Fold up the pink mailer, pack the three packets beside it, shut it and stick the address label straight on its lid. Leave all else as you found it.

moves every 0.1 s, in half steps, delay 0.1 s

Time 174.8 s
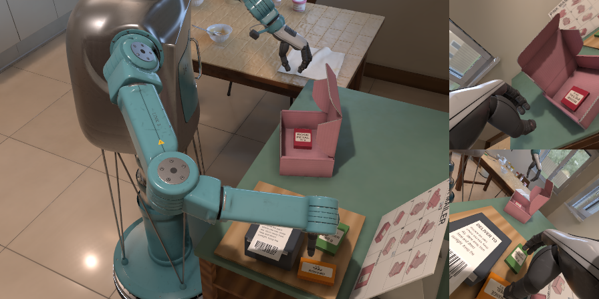C542 R545718415501600502539497592079t515500625i521594625m504594626e470655400 L548698565507600499404507527022t516472624i521434625m505435625e501661643

R503504486498492501500
hold
hold
R501532488498498500500t500502500i500497500m500498500
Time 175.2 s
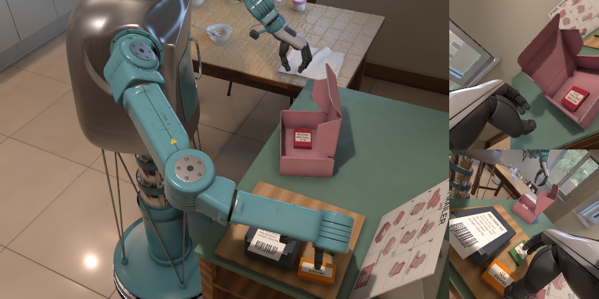C542 R546720410500600502530498595079t515500625i521594625m504594626e476657404 L548698565507600499404507527022t516472624i521434625m505435625e501661643

R501562480500496500500t500504500i500495500m500495500
R499576485t500504500
R501572496t500504500i500496500m500496500
R500560500t500502500i500498500m500499500
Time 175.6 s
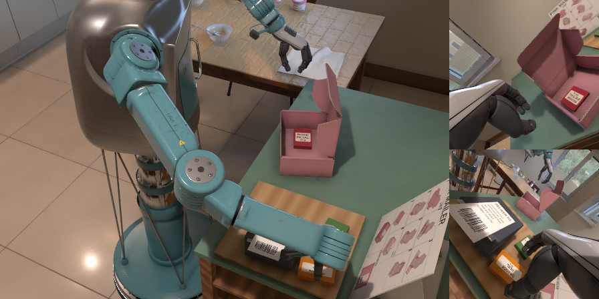C542 R546732407500600503528497596071t515503625i521589625m504589626e483663410 L548698565507600499404507527022t516472624i521434625m505435625e501661643

R500542500t500507500i500495500m500498499
R500522500t500501500i500499500m500499500
Rt500506500i500496500m500497500
Rt500499500i500502500m500500501
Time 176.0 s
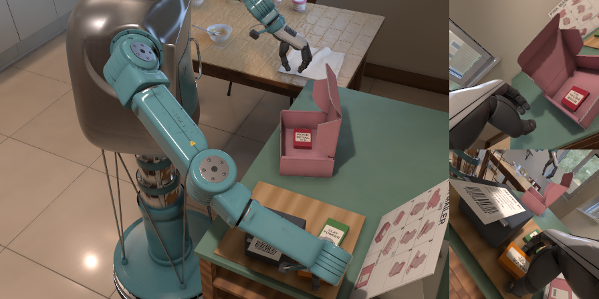C542 R546739408500600502528498596065t515507625i521586625m504587625e486666414 L548698565507600499404507527022t516472624i521434625m505435625e501661643

Rm500501500
R500502500t500502500i500497500m500497500
Rt500504500m500495500
Rm500495500
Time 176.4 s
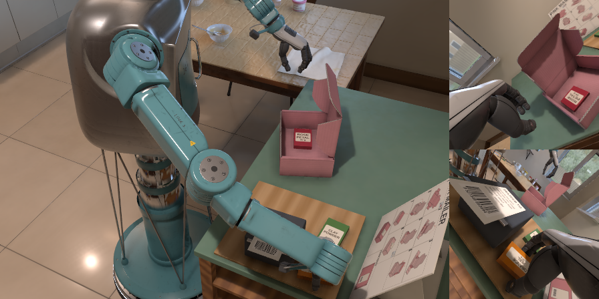C542 R546739408500600502528498596063t516507625i521585625m504586626e486666414 L548698565507600499404507527022t516472624i521434625m505435625e501661643

Rt500505500i500495500m500495500
Ri500495500m500495500
Ri500495500m500495500
Rt500505500i500495500m500494500
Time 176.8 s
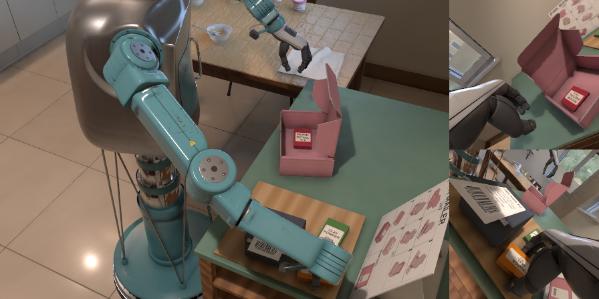C542 R546739407500600501528499596057t515508624i521580625m504580626e486666414 L548698565507600499404507527022t516472624i521434625m505435625e501661643

Ri500495500m500494500
Ri500495500m500494500
Rt500505500i500495500m500494500
Rt500502500i500499500m500499500
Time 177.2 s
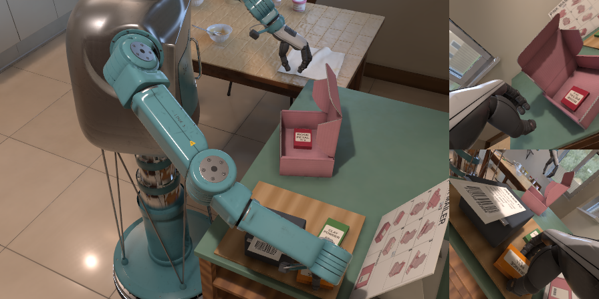C542 R546739407500600501528498596050t515509624i521574626m504574626e486666414 L548698565507600499404507527022t516472624i521434625m505435625e501661643

Rt500508500i500497499m500498499
Rt500515499i500493498m500496498
Rt501519498i500490498m500495498
R500498500
R502482500t501519498m500494499
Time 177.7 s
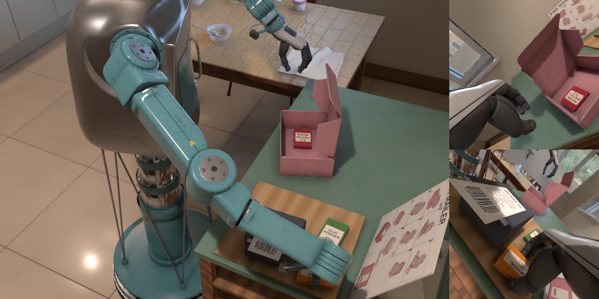C542 R546739407500600501528499596048t515510625i521573625m504573625e486666414 L548698565507600499404507527022t516472624i521434625m505435625e501661643

R502460500i499490498e479476475
R500436500
R498422500t501517498m500493498
R500414500
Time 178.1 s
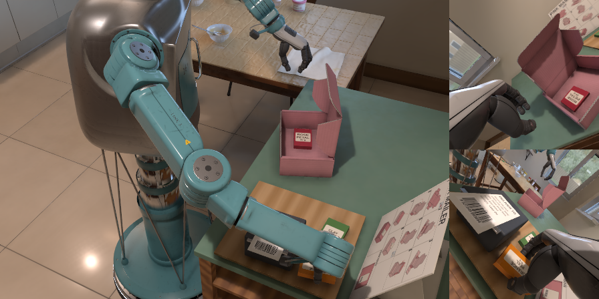C542 R546732407500600502528498596047t515511624i521573625m504573626e482661409 L548698565507600499404507527022t516472624i521434625m505435625e500661643

R500420500
R500450500
hold
R500498500
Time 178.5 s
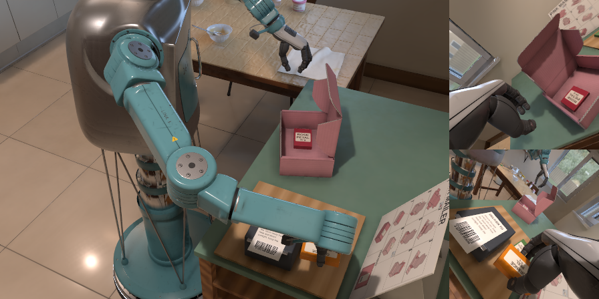C542 R546716407501600502528498596047t516511624i521573625m504573625e477655404 L548698565507600499404507527022t516472624i521434625m505435625e500661643

hold
R499500506500502500500
R495496528500514500500
R493490554500528500500
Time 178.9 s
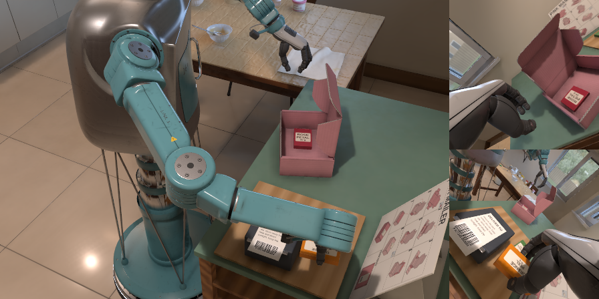C542 R546716408500600502530498595047t516511624i521573625m504573625e477655403 L548698565507600499404507527022t516472624i521434625m505435625e500661643

R490486569500536500500e435478470
R489486573500538500500e446474475
R489492571500538500500
R489496571502538499500
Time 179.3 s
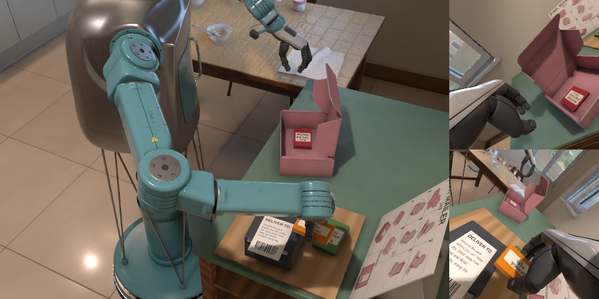C542 R544713423500600500554499584047t516511624i521573625m504573625e465651398 L548698565507600499404507527022t516472624i521434625m505435625e500661643

R489498571502536499500
R489500571502536500500
R489500571502538500500
R489500571500538500500
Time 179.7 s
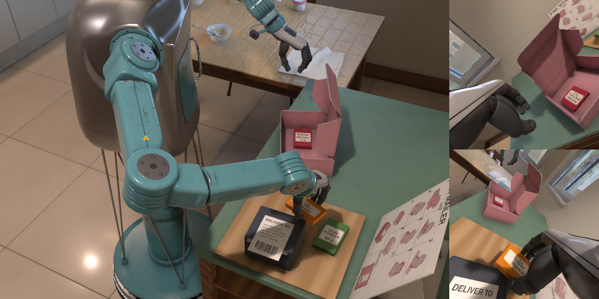C542 R541713438501600501574499567047t516511624i521573625m504573625e460649396 L548698565507600499404507527022t516472624i521434625m505435625e500661643

R489504571500536500500
R491506572502536499500
R491508572502538499500t500517498
R492508570500538500500
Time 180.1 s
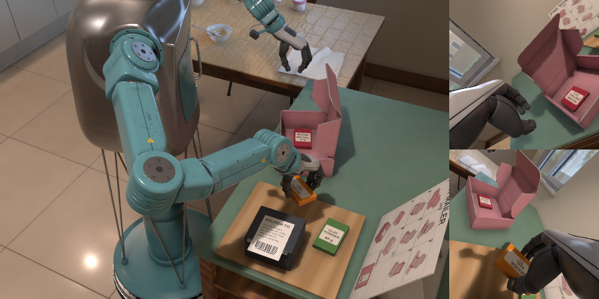C542 R539714453501600501590499545047t516511624i521573625m504573625e461651397 L548698565507600499404507527022t516472624i521434625m505435625e500661643

R492508570500538500500
R492510570500538500500e546550533
R492510570500538500500e551554543
R492508570500538498500e553560554
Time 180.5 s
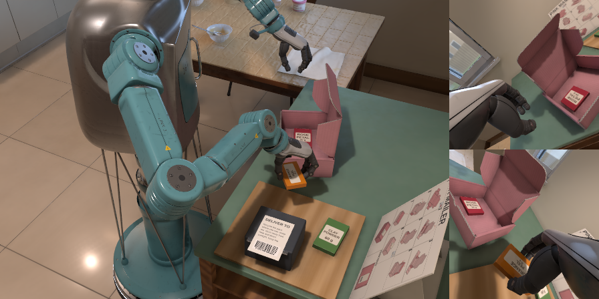C542 R537716468501600500598499518047t515511624i521573625m504573625e469661402 L548698565507600499404507527022t516472624i521434625m505435625e500661643

R490508569500538500500e553562564
R491510572500534500500e554560575
R505508583500522500500e558554584
R519508595e563544591
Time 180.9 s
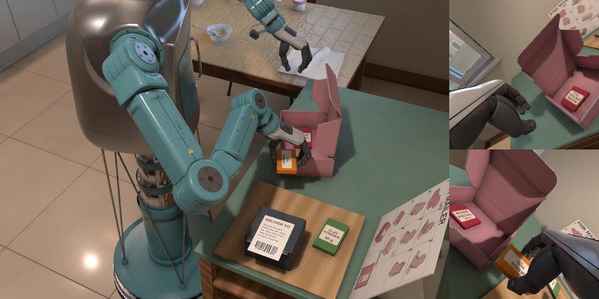C542 R536718487502600501600498491047t515511624i521573625m504573625e483677420 L548698565507600499404507527022t516472624i521434625m505435625e500661643

R528508597498502500500e560532594
R536510593e553520591
R558516575
R573524554
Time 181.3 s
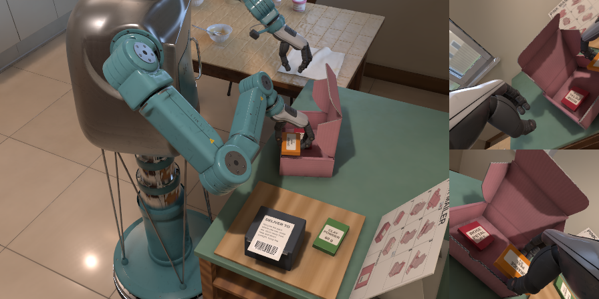C542 R542720504502600500599498490047t515511624i521573625m504573625e493682435 L548697565507600499404507527022t516472624i521434625m505435625e501661643

R555542527
R525560508
R509570498
R505568497e487516503
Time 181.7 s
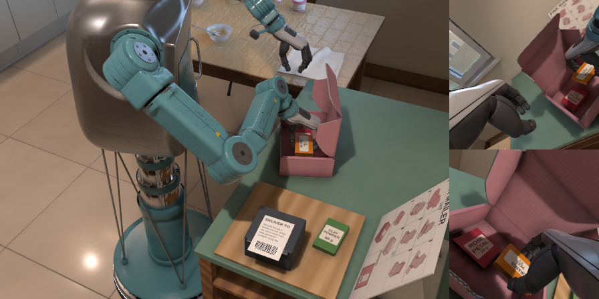C542 R552731510502600499599498490047t515511624i521573625m504573625e496683445 L548698565507600499404507527022t516472624i521434625m505435625e500661643

R502554499
R500536498
hold
R500504500
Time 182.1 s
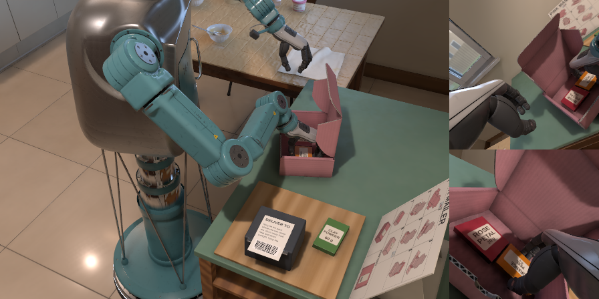C542 R553741509502600500599498490047t515511624i521573625m504573625e494686446 L548698565507600499404507527022t516472624i521434625m505435625e501661643

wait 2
Rt500513499i500492499m500495499
R500498498t500504500i500497500m500498500
Rt500499500i500501500m500501500
R500492500t500499500i500501500m500501500
R498464501t500499500i500502500m500502500
R496436501t500498500i500502500m500503500
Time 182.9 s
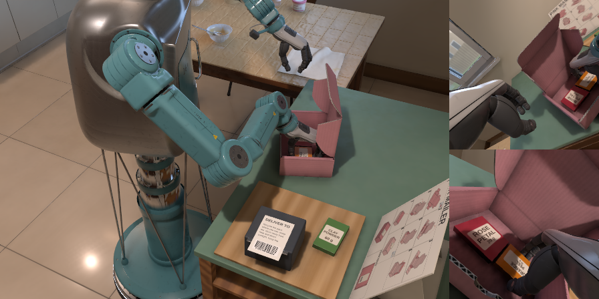C542 R552739509502600500599498490050t515509624i521575625m504574626e494686445 L548698565507600499404507527022t516472624i521434625m505435625e500661643

R496422499t500495500i500507500m500507500
R488424497t500491500i500514500m500514500e517474488
R454442487t500489500i500516500m500516500e500484473
R421462471t500494500e478498456
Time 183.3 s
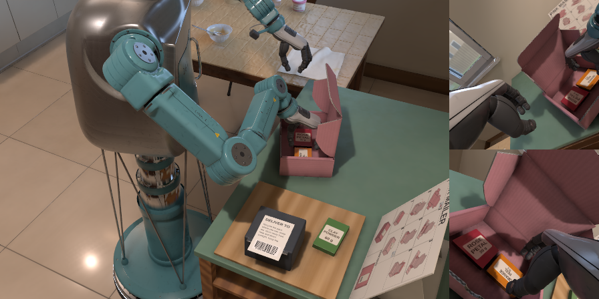C542 R550723509503600500599497490067t515503625i521585626m504585626e496682442 L548698565507600499404507527022t516472624i521434625m505435625e500661643

R421476444t500499500m500506499
R438482424
R456486407
R471490398500502502500e442464406
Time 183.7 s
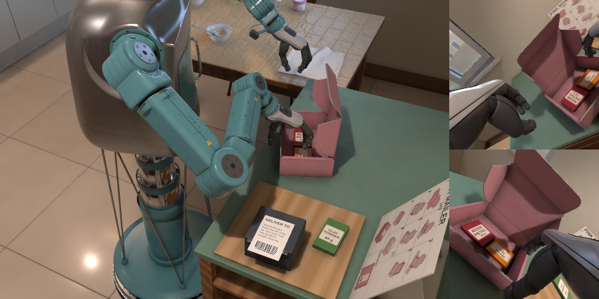C542 R536718498503600500599497490079t515499625i521593626m504593625e490681431 L548698565507600498404507527022t516472624i521434625m505435625e500661643

R502496398500510502500e452458423
R531502403500518502500
R549506405500524502500
R551506405500524500500
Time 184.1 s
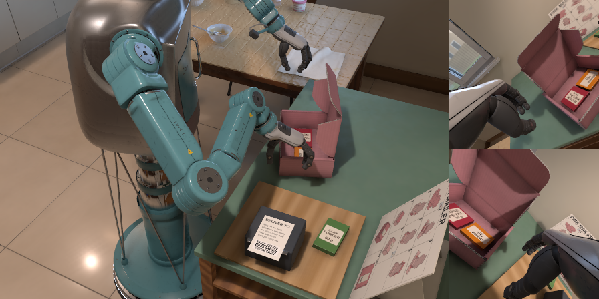C542 R536717477502600500599498483078t515500625i521593626m504593625e479674414 L548697565507600498404507527022t516472624i521434625m505435625e500661643

R549504405500524500500
R549506405500524500500
R552506403498524500500e492478482
R549504405498524500500e497478487
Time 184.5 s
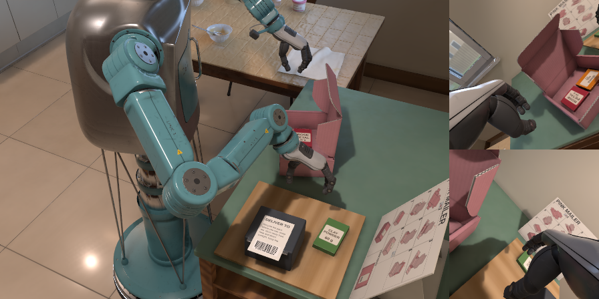C542 R547718457501600500594499466078t515500625i521593626m504593625e475669409 L548698565507600499404507527022t516472624i521434625m505435625e500661643

R549504405500524498500e500484492
R545504412500522498500
R529502445498514500500
R511500480498506500500
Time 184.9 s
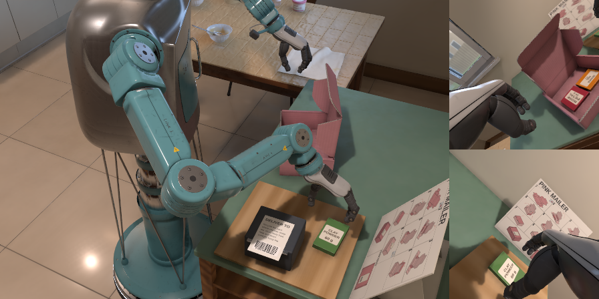C542 R557720436501600500587499450078t515500625i521593626m504593625e475665407 L548698565507600499404507527022t516472624i521434625m505435625e500661643

hold
hold
hold
hold
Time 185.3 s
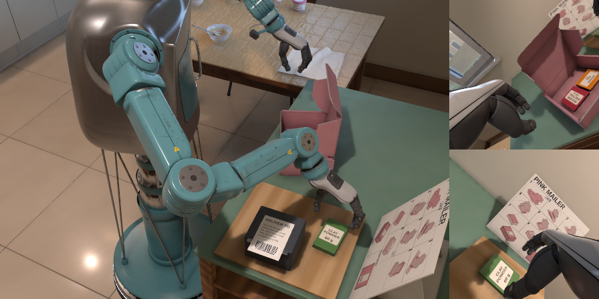C542 R559720434501600499585498448078t515500625i521593626m504593625e475665407 L548698565507600499404507527022t516472624i521434625m505435625e500661643

R500500502
hold
R500502502
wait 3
R501530502t500501500
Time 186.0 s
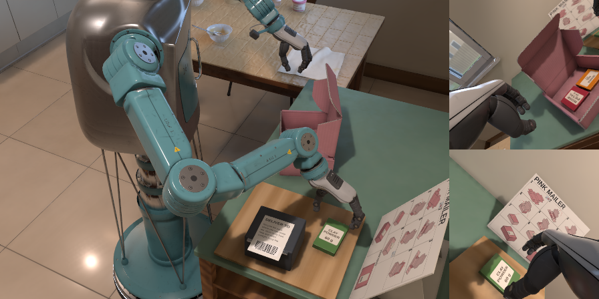C542 R558720434501600499585498448078t515500625i521593626m504593625e475666407 L548698565507600499404507527022t516472624i521434625m505435625e500661643

R501560502500502500500t500504500i500497500m500498500
R500576502500504500500t500501500i500498500
R500572502t500502500
R500560502500502498500t500508500i500495500m500496500
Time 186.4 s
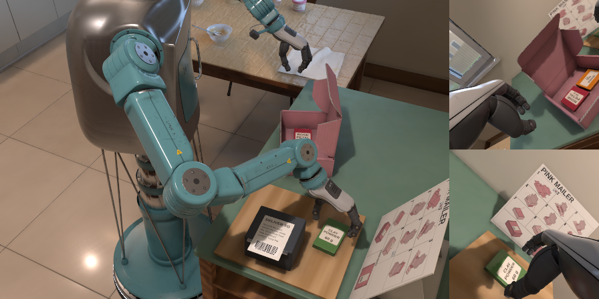C542 R559730435501600499585499447074t515502625i521591625m504592625e475670409 L548698565507600499404507527022t516472624i521434625m505435625e500661643

R500542500t500501500i500499500m500499500
R500522500t500507500i500495500m500497500
Rt500497500i500502500m500501500
hold
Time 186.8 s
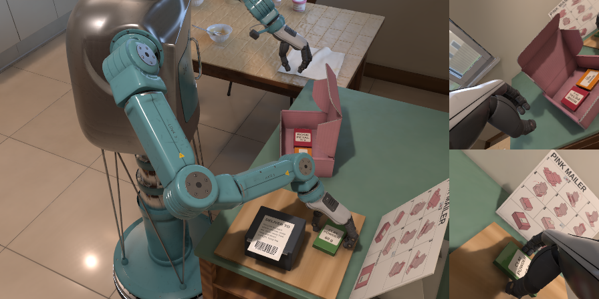C542 R559739435502600499584498446068t515506625i521587626m504589625e475674412 L548698565507600499404507527022t516472624i521434625m505435625e500661643

Rm500501500
Rt500501500i500497500m500497500
Rt500503500m500495500
Ri500496500m500495500
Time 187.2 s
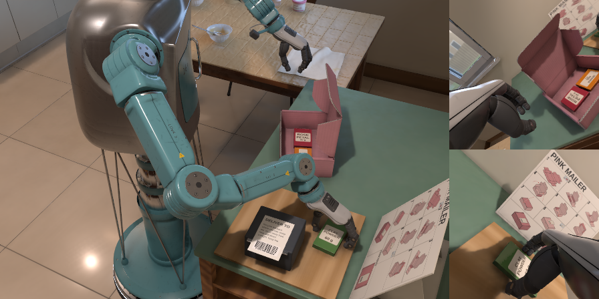C542 R559739435502600499584498446069t515505625i521589626m504590625e475674412 L548698565507600499404507527022t516472624i521434625m505435625e500661643

Rt500503500i500496500m500495500
R500502500t500504500i500496500m500495500
Ri500496500m500495500
Ri500496500m500495500
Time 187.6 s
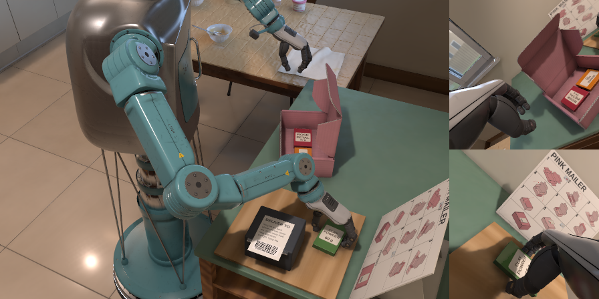C542 R559739435502600499584498446062t515507625i521583626m504583625e475674412 L548698565507600499404507527022t516472624i521434625m505435625e500661643

Rt500504500i500495500m500495500
Ri501495500m500499500
Rt500504500i501495500m500501500
Rt500505500i500498500
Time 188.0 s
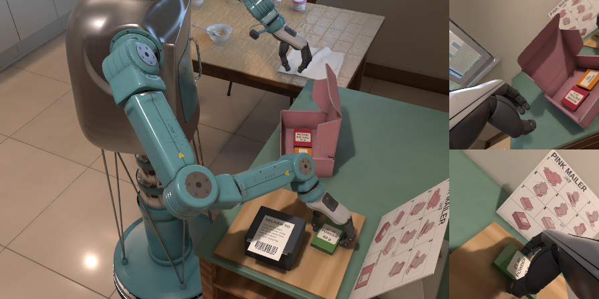C542 R559739435502600499584498446057t515507625i521578626m504579625e475674412 L548698565507600499404507527022t516472624i521434625m505435625e500661643

Rt501504500i500498500m500498500
Rt501511500i499494499m500495499
Rt501517499i500490498m500493499
R500500498
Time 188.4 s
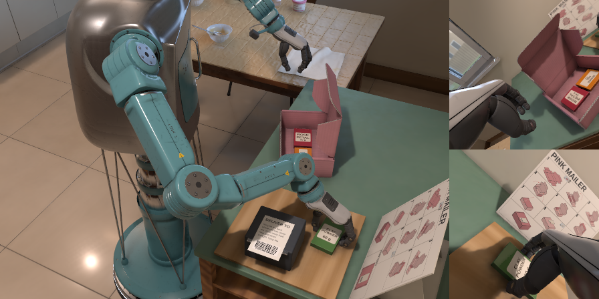C542 R559739435502600499584498446055t515507625i521577625m504578625e475674412 L548698565507600499404507527022t516472624i521434625m505435625e500661643

R500482498t501519498i500490498m500495499
R500460498e503478488
R500436500
R500420500t501517499
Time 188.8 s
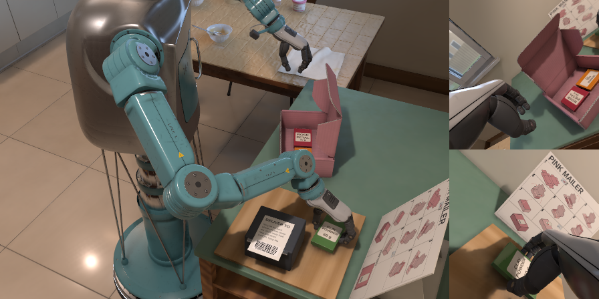C542 R559736435502600499584498446053t515509624i521577625m504577625e475672411 L548698565507600499404507527022t516472624i521434625m505435625e500661643

R502414500
R502420500
R500450500
hold
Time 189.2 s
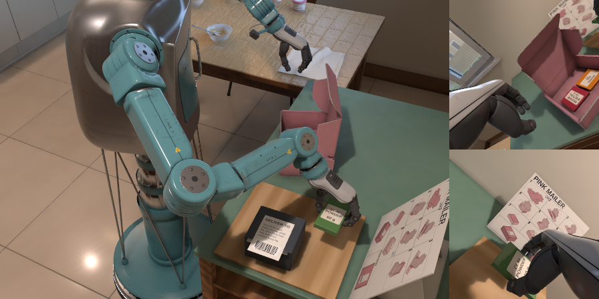C542 R559718435502600499584498446053t515509624i521577625m504577625e476666407 L548698565507600499404507527022t516472624i521434625m505435625e500661643

R500498500
hold
R496500507500498502500
R483502539500490502500
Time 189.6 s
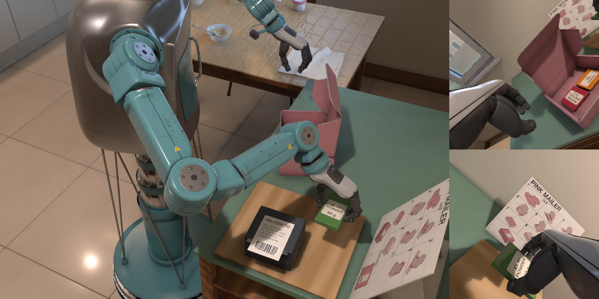C542 R559716435502600499584498446053t515509625i521577625m504577625e476665407 L548698565507600499404507527022t516472624i521434625m505435625e500661643

R466502574500480500500
R456504590500476500500e501510504
R456504592500474500500e504510507
R456504592500474500500e509516512
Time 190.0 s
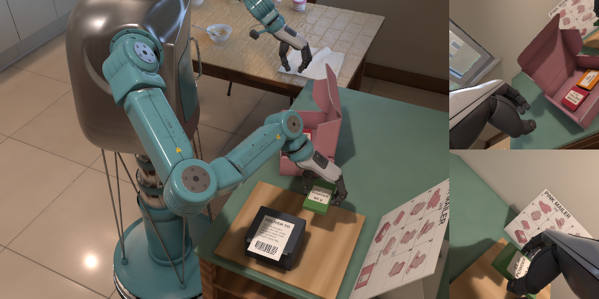C542 R551717450502600499591498459053t515509625i521577625m504577625e476667408 L548698565507600499404507527022t516472624i521434625m505435625e500661643

R456504592502474500500
R456504592502474500500
R456504592500474502500
R457504593500476502500
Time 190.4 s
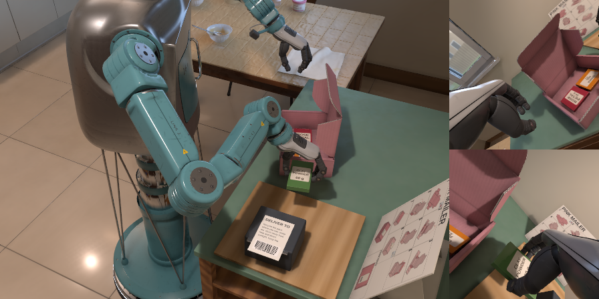C542 R542718470502600500597498477053t515509625i521577625m504577625e478671412 L548698565507600499404507527022t516472624i521434625m505435625e501661643

R463504594500478500500
R486506595502486500500e541530559
R508506598e553528578
R520504599e557526590
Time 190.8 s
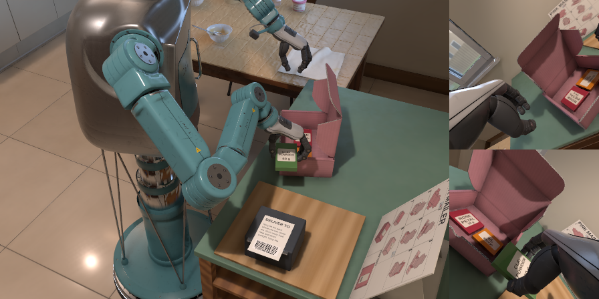C542 R536719490502600500599498490053t515509625i521577625m504577625e484678422 L548697565507600499404507527022t516472624i521434625m505435625e501661643

R522504600500500500500e550522594
R524506596e544516593
R534506590e537508589
R555514573e531500575
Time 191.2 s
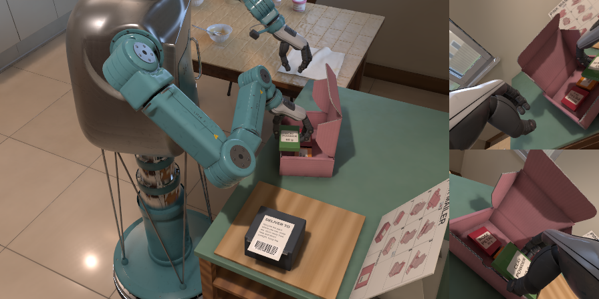C542 R542720514501600500599499490053t515509625i521577625m504577625e497683446 L548698565507600499404507527022t516472624i521434625m505435625e501661643

R570522552e527492560
R553534527
R525546508
R509554498
